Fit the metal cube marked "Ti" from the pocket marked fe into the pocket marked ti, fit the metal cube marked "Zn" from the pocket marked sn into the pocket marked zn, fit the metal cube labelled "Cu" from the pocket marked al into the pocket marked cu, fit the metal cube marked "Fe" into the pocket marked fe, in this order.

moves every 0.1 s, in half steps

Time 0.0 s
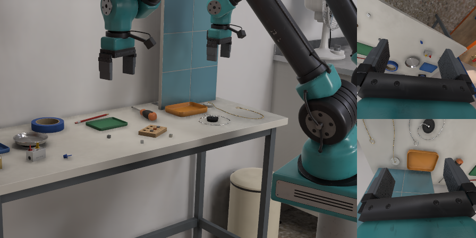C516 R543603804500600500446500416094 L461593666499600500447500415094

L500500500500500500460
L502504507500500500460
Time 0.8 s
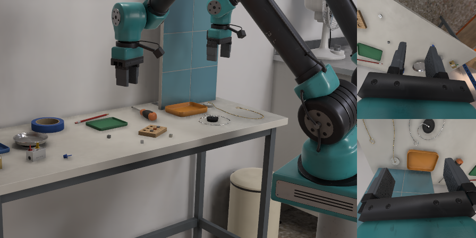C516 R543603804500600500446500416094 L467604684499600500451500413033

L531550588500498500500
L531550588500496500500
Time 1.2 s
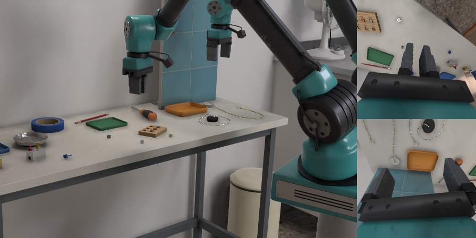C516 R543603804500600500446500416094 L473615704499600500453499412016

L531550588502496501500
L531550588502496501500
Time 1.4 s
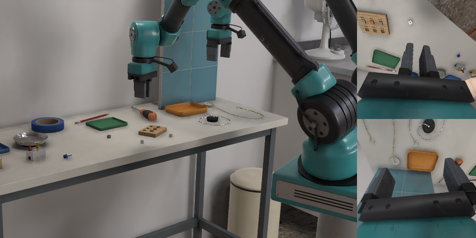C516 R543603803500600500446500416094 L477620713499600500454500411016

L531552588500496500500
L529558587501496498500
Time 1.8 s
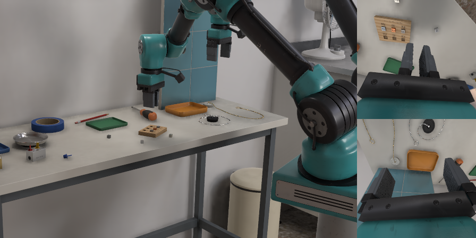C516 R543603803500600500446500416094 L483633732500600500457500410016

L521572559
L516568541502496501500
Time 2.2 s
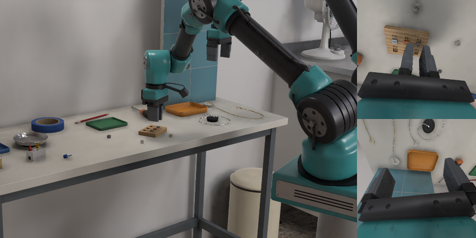C516 R543603804500600500446500416094 L485647740500600500459500409016

L501532504500498500500
L500516500
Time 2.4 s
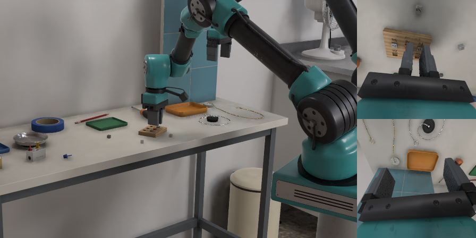C516 R543603804500600500446500416094 L485650740500600500460500409016

L500506500500498500500
hold
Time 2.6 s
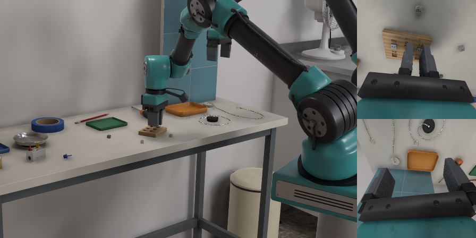C516 R543603804500600500446500416094 L485650740500600500460500408016

hold
hold
L497504497
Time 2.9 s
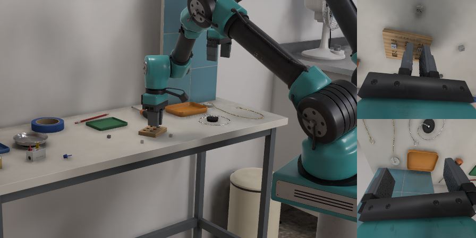C516 R543603804500600500446500416094 L485650740500600500460500408016

L493508496502502501500
L489512496
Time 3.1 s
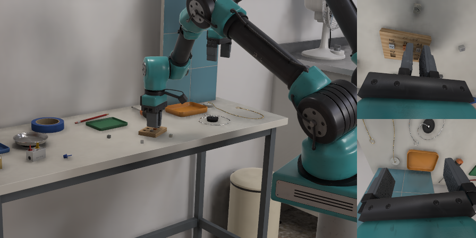C516 R543603804500600500446500416094 L484651739500600501460500409016

L487512496
L490512497
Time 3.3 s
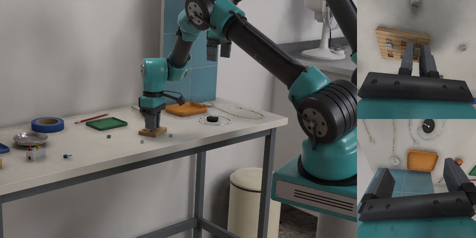C516 R543603804500600500446500416094 L483653739500600501460501409016

L496510499
L500510500
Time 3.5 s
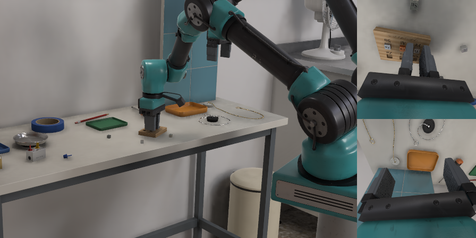C516 R543603804500600500446500416094 L483654739500600501460501409016

L500510500
L500508500
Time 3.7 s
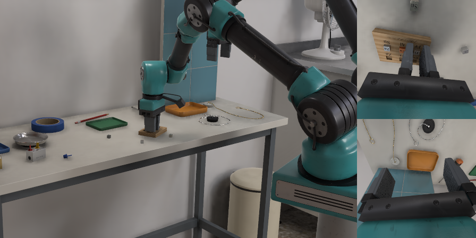C516 R543603804500600500446500416094 L483655739500600501460501409016

hold
L500502500
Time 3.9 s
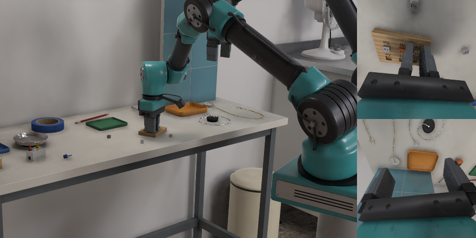C516 R543603804500600500446500416094 L483655739500600501460501409016

L500502500500500500484
hold
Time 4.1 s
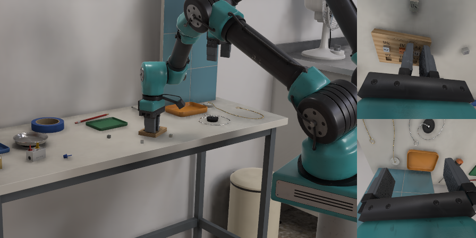C516 R543603804500600500446500416094 L483655739500600501460501409011

hold
hold
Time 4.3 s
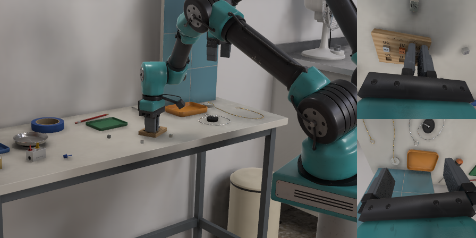C516 R543603804500600500446500416094 L483655739500600501460501409009

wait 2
L500496500
L500490500
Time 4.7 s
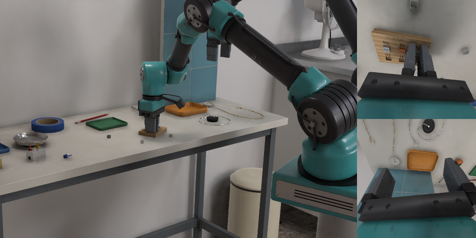C516 R543603804500600500446500416094 L483655739500600501460501409009

L500486500
L500484500
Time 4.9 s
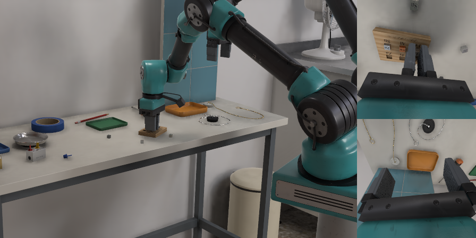C516 R543603804500600500446500416094 L483654739500600501460501409009

L497484510
L492484518
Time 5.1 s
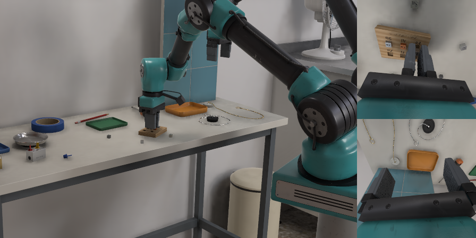C516 R543603803500600500446500416094 L482652740500600501460501409009

L488490530
L484496537
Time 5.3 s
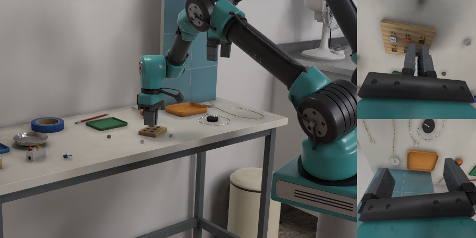C516 R543603803500600500446500416094 L481650743500600501460501409009

L488506532
L491510520
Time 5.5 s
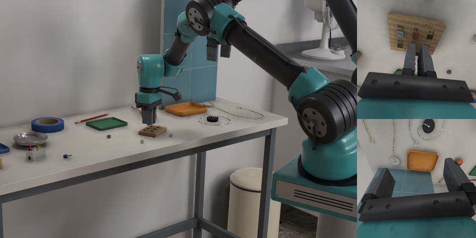C516 R543603804500600500446500416094 L480651746500600500460500409009

L497512510
L499510504
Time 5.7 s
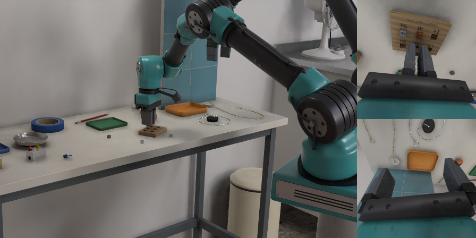C516 R543603804500600500446500416094 L479652748500600501460500409009

hold
L500502500
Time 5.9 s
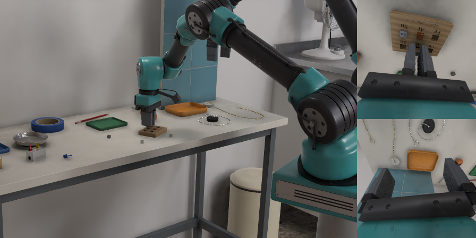C516 R543603804500600500446500416094 L479653748500600501460501409009

hold
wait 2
L500502500
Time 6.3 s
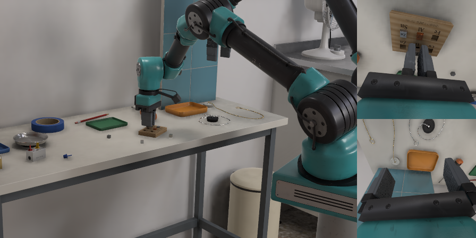C516 R543603804500600500446500416094 L479653748500600501460501409009

L500504500
hold
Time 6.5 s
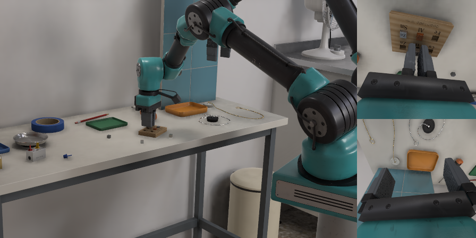C516 R543603804500600500446500416094 L479653748500600501460501409009

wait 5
L498502499
hold
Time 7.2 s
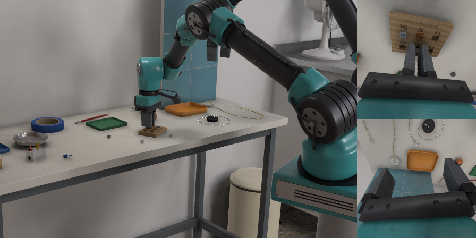C516 R543603804500600500446500416094 L479654748500600501460501409009

hold
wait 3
L500504500
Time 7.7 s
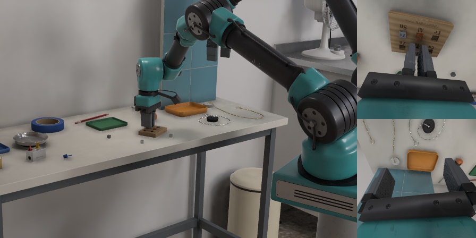C516 R543603804500600500446500416094 L479654748500600501460501409009

L500506500
hold
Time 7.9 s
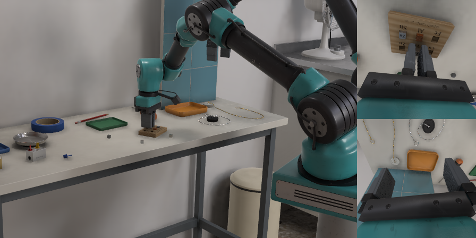C516 R543603804500600500446500416094 L479654748500600501460501409009

L500502500
hold
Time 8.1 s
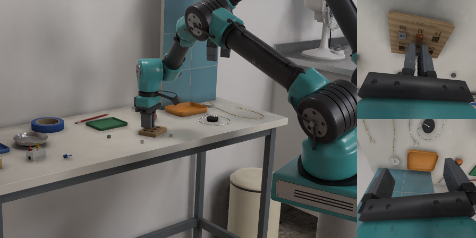C516 R543603804500600500446500416094 L479655748500600501460501409009

hold
L500502500
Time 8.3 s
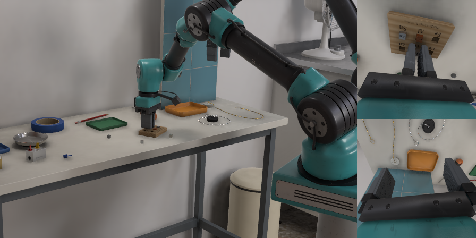C516 R543603804500600500446500416094 L479655748500600501460501409009

hold
L500502500
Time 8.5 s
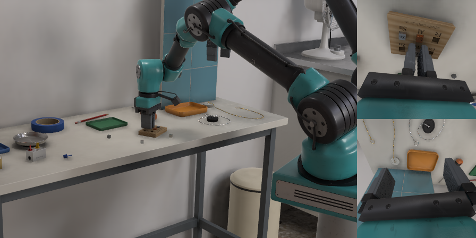C516 R543603804500600500446500416094 L479655748500600501460501409009

L500502500500500500510
L500502500500500500507
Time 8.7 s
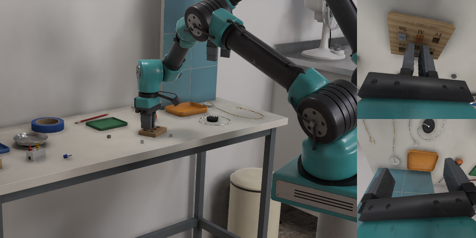C516 R543603804500600500446500416094 L479655748500600501460501409017

hold
hold
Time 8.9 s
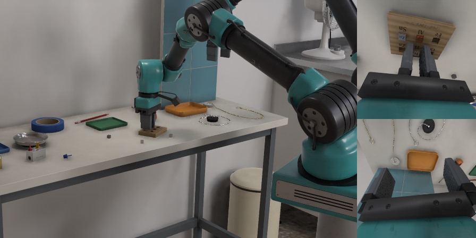C516 R543603804500600500446500416094 L479655748500600501460501409016

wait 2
L500496500
L500492500
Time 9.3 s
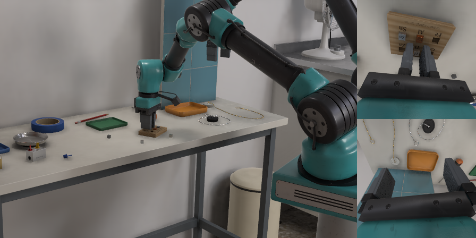C516 R543603804500600500446500416094 L479655748500600501460501409016

L500488500
L502486501
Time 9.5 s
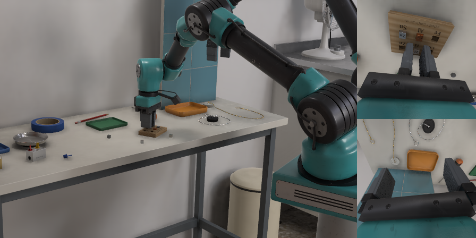C516 R543603804500600500446500416094 L479654748500600501460501409016

L511486504
L520488509
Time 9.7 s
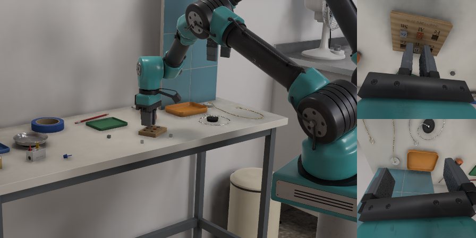C516 R543603804500600500446500416094 L480652748500600501460501409016

L530492512
L538496512
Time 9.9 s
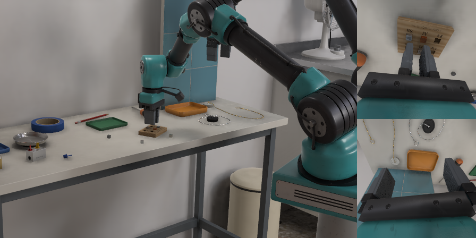C516 R543603804500600500446500416094 L483651749500600501460501409016

L532502510500498500500
L521504507
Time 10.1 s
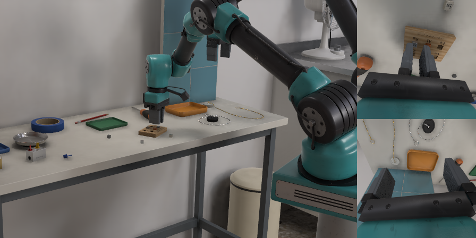C516 R543603804500600500446500416094 L487651751500600501460501408016

hold
L502502501
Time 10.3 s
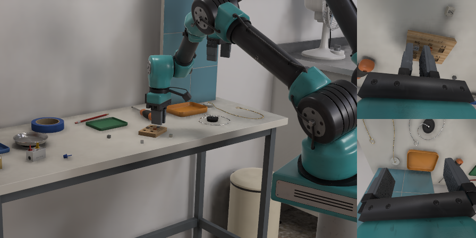C516 R543603804500600500446500416094 L488652751500600501460500408016

hold
hold
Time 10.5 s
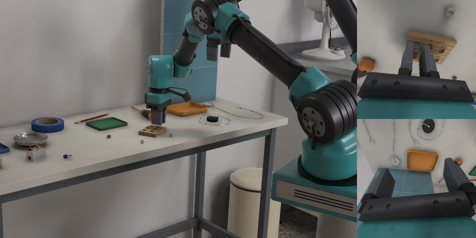C516 R543603804500600500446500416094 L488652751500600501460501408016

hold
L500506500
L500514500498502499500
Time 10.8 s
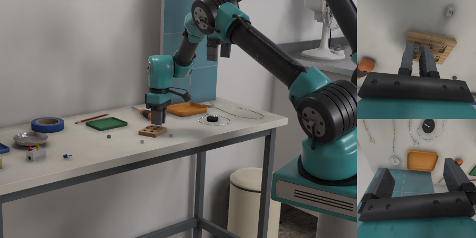C516 R543603804500600500446500416094 L488652751500600501460501408016

L500514500
L500510500500500500500
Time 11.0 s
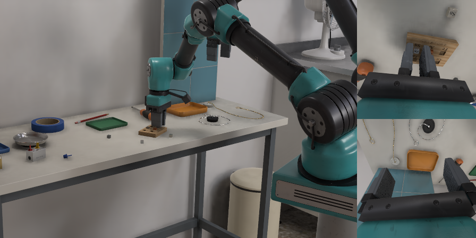C516 R543603804500600500446500416094 L488654751500600500459500409016

L500508500
L500506500
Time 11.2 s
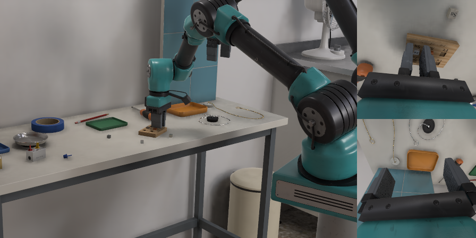C516 R543603804500600500446500416094 L488655751500600500460500408016

hold
L500500500500500500484
